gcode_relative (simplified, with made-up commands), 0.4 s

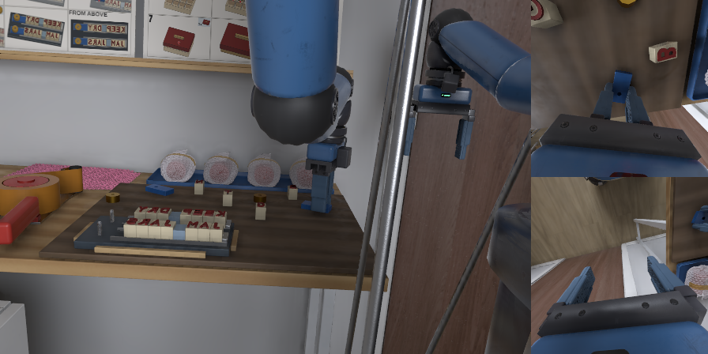R 571 -93 137, 0 0 -100, 0 100 0, 94. L 533 117 25, 0 0 -100, 95 -32 0, 26. Base. Camera -300 190 288, 97 4 -25, 6 -100 6

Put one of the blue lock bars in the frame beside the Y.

T2 G91 G1 X0.2 Y0.1 Z16.3 A0.0 B0.0 C0.0 S13.0
